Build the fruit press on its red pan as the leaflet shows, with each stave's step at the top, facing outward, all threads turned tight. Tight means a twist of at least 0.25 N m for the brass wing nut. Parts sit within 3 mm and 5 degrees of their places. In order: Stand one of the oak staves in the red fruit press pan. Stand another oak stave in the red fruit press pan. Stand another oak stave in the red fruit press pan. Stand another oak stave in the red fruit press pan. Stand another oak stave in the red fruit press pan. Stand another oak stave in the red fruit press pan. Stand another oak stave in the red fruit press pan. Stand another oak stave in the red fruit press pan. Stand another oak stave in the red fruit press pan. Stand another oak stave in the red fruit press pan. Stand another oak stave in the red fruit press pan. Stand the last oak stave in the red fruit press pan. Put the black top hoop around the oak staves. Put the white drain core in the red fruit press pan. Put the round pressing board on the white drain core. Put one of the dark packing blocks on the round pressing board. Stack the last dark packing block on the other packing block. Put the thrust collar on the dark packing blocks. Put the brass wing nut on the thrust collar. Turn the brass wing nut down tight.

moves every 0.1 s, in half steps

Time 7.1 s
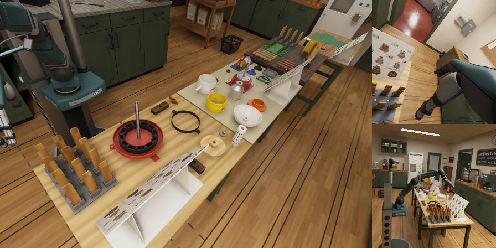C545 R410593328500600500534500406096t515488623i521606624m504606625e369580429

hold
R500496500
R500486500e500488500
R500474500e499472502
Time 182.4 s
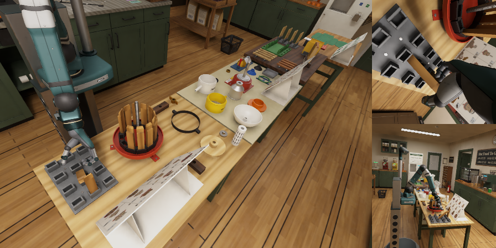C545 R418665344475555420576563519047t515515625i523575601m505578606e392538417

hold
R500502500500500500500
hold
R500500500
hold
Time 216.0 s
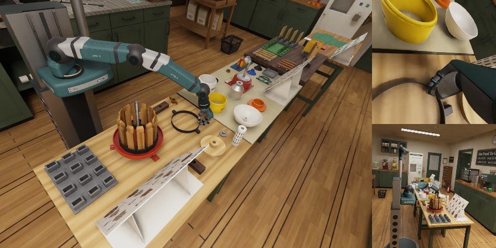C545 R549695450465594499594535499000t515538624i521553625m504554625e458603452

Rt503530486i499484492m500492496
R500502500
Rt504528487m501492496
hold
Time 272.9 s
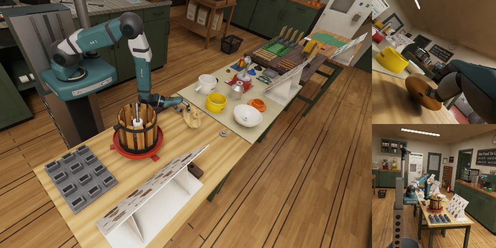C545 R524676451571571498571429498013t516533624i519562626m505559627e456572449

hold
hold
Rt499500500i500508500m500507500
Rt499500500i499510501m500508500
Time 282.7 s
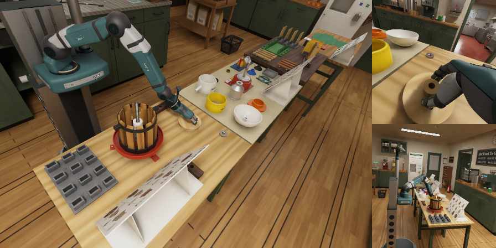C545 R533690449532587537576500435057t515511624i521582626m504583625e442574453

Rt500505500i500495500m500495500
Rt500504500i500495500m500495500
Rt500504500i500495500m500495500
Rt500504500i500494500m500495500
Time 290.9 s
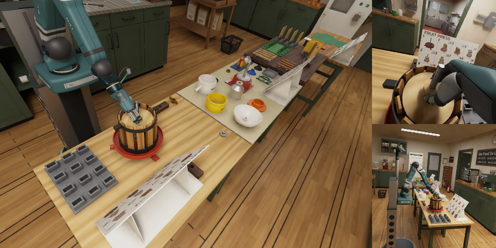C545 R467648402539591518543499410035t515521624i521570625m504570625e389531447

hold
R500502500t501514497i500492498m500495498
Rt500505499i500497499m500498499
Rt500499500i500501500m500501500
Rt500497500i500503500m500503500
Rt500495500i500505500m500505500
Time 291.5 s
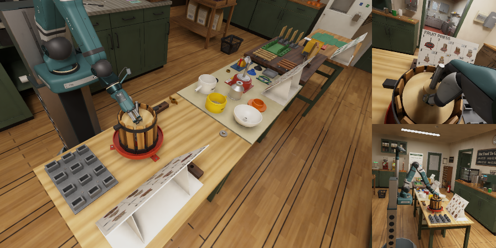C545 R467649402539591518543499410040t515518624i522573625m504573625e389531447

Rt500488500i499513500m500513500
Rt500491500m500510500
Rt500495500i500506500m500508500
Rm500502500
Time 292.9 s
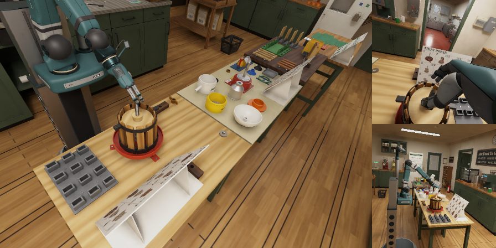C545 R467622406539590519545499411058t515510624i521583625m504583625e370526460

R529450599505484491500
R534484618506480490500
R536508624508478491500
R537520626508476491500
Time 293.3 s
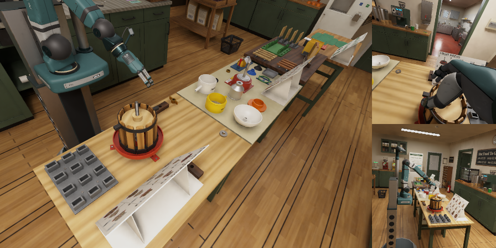C545 R473616427542587527556498417058t515510624i521583625m504583625e364526464

R537522629508476491500
R537520629510476490500
R536524628512478491500
R536538624511478493500
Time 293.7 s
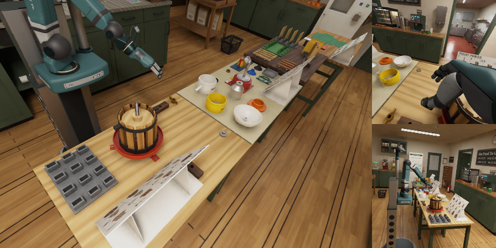C545 R481621454542582540570499428058t515510624i521583625m504583625e367526463

R532558614509480492500
R525586590508484493500
R516608564506490497500
R509624537505494498500
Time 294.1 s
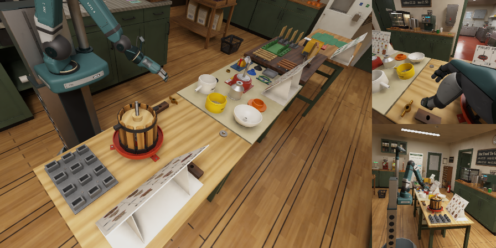C545 R486638470540579547576500435058t515510624i521583625m504583625e384528463

R504630518
R501632507
R499630502
R497626501
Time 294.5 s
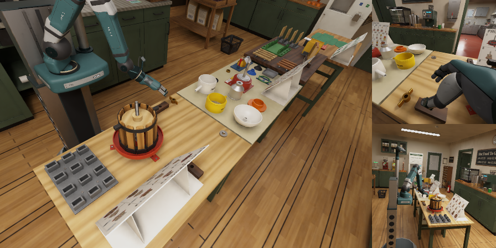C545 R486661472540578548577500436058t515510624i521583625m504583625e412539463

R498618499
R498594499
R499564497
R497534498
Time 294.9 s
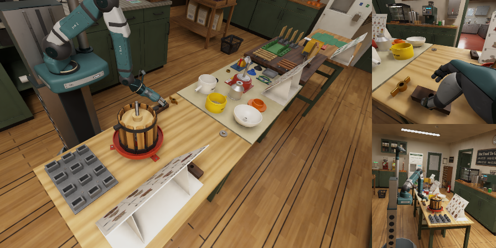C545 R486682472540578548577500436058t515510624i521583625m504583625e430555463

hold
hold
R501498498
hold
hold
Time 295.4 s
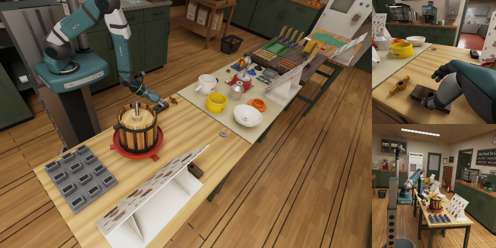C545 R486683472540578548577500436058t515510624i521583625m504583625e431556463

R500514500
R500530500501500498500
R500540500
R500542500
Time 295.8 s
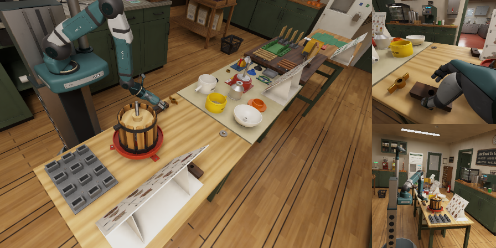C545 R486688472540578548577500436058t515510624i521583625m504583625e435561463

R500538500
R500532500
R501518498
hold
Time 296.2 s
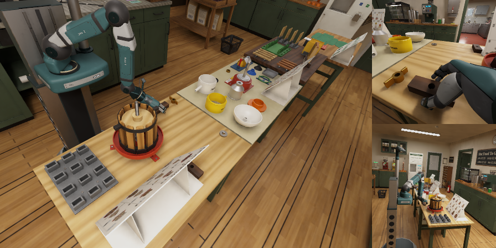C545 R486694472541578548577500436058t515510624i521583625m504583625e439567463

R498500499
R498500499
Rt500505500i500495500m500495500
hold
Rt500505500i500495500m500495500
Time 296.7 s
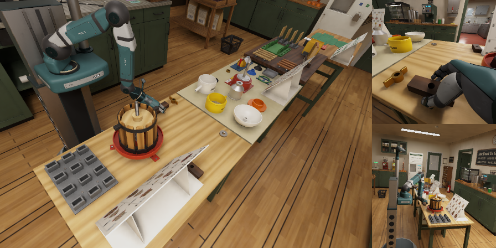C545 R486694472541578548577500436052t515514624i521580625m504580625e439567463

Rt500504500i500495500m500495500
Rt500504500i500495500m500495500
Rt500504500i500495500m500496500
Rt500504500i500495500m500496500
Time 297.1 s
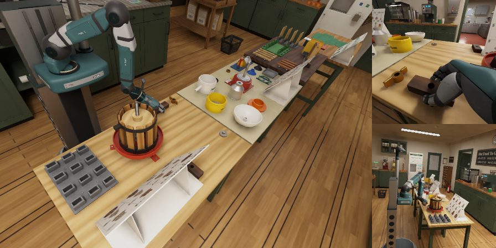C545 R486694472541578548577500436041t515518624i521574625m504574625e439567463

Rt500504500i500495500m500496500
Rt500504500i500498500m500496500
Rt500504499i500497499m500499500
Rt501515497i499490498m500496499
Rt502526493i499483495m500493497
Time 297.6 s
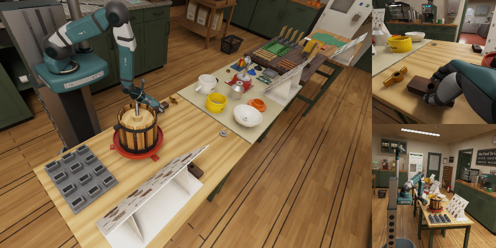C545 R486694472541578548577500436036t515520624i521571625m504572625e439567463

Rt502528492i499482495m500491497
Rt503529492i500481495m501490497
hold
hold
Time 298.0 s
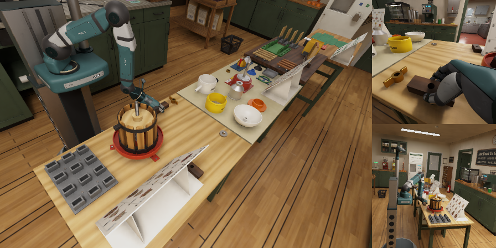C545 R486694472541578548576500436034t515522624i522570625m505571625e439567463

hold
R500478500
R500450500
R500418500
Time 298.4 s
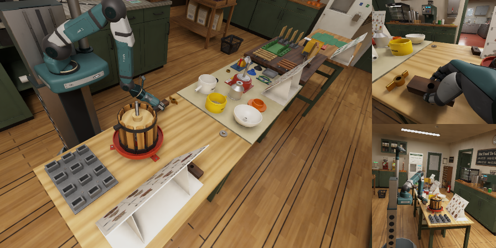C545 R486688472541578548576500436034t515521624i522570625m505571625e436563463

R500398500
R500384500
R500382500
R498382499500502500500
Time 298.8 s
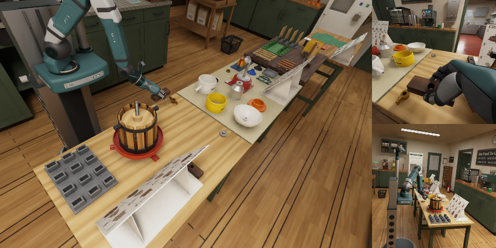C545 R486667471541578548576500436034t515522624i522570625m505571625e418544463

R498384495
R495388481500506500500
R488394464500510500500
R481406441500516500500
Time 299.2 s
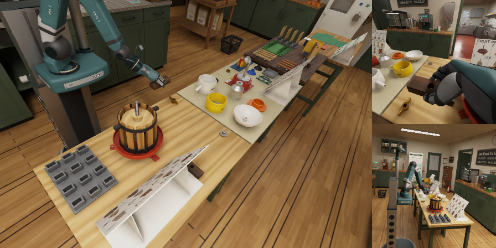C545 R485642466543577546573500432034t515521624i522570625m505571625e394531462

R475422422500520500500
R473440406500524500500
R470454398500526500500
R469460393500528500500
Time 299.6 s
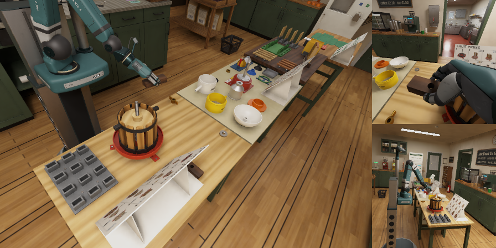C545 R479630447551577539560500420034t515521624i522570625m505571625e376527461

R467462392500528500500
R468464390500528500500t504529491
R467464387497528501500
R467462387497528501500
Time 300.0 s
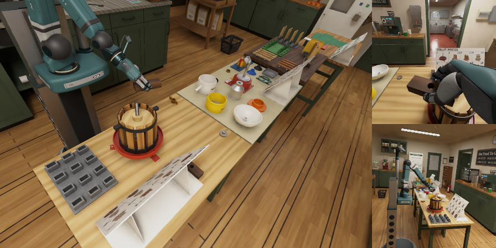C545 R473622426557577528544500410034t516522624i522570625m505571625e367526463

R467462387500528500500
R468466394500528500500
R471474401500524500500
R479500428498518499500
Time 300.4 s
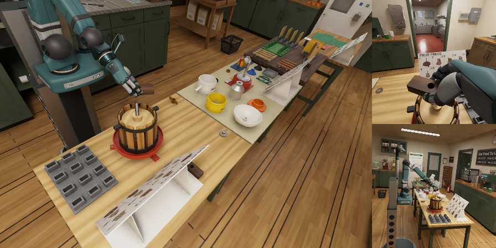C545 R467616406562577518527501404034t516522624i522570625m505571625e365526464

R486524455498510499500
R492526477
R495512488499502502500
hold
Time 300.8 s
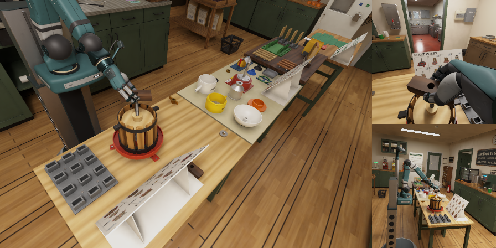C545 R466620402562577516524500403034t516522624i522570625m505571625e368526462

hold
hold
hold
R500512500t504526492i498482495m499491497
R500526500502502501500t504522494i498485496m499492498
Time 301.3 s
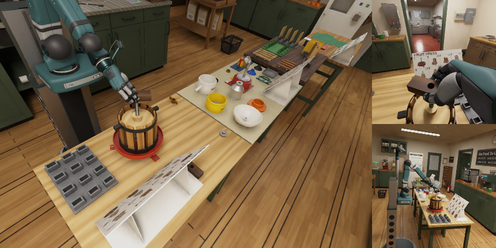C545 R466620402562577515524500403034t516522624i522570625m505571625e369526461

R500532500t503520495i499486496m500493498
R500530500t502518496i500487497m501494499
R497532501t500517496i500488497m501495498
R499536502498498503500t500516497i499489498m500495499
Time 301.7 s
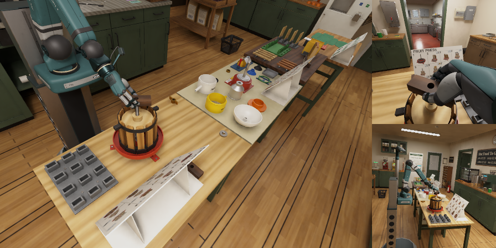C545 R466627402562577516524501403035t517521624i521571625m504571625e373527458

R502530501494488515500t500515497
R506520501489478528500m500495499
R507514499487470536500t501514497i500489497
R509514500486464538500i500490497m500495498
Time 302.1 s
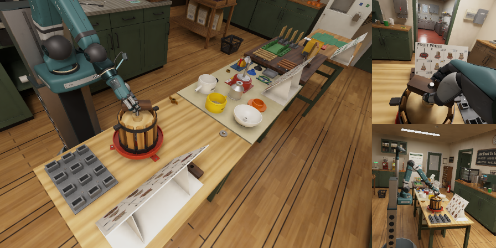C545 R466632402546587518536500407035t516521624i521571626m504571626e377527455

R508518502481460538500
R508520502480456535500t500514497i500490498
R507522504478454531500
R507522504478456527500
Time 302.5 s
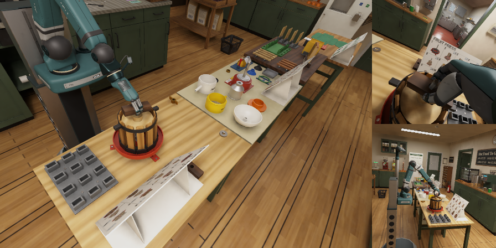C545 R467637403517597515563500422035t516521624i521571625m504571625e382528452

R503526502485468519500
R502526501492484509500
R500518500498494503500
hold
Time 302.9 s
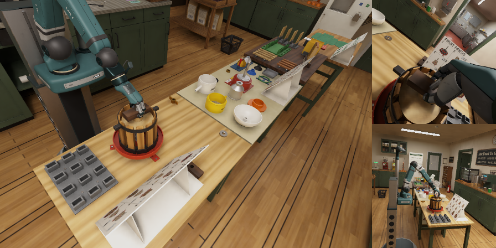C545 R467641403507599509574501433035t516521624i521571625m504571625e385529450

R499502502
hold
Rt500510498i500493499m500497499
Rt500503500i500498500m500499500
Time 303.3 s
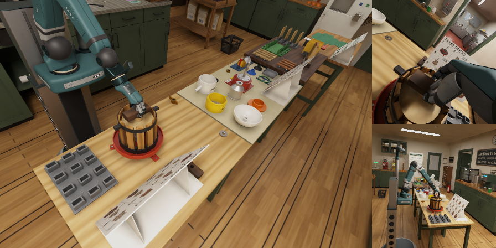C545 R467642403507599509574501433035t516521624i521571625m504571625e385529450

Rt500499500i500501500m500501500
Rt500497500i500503500m500503500
Rt500495500i500505500m500505500
Rt500488500i500513500m500512500
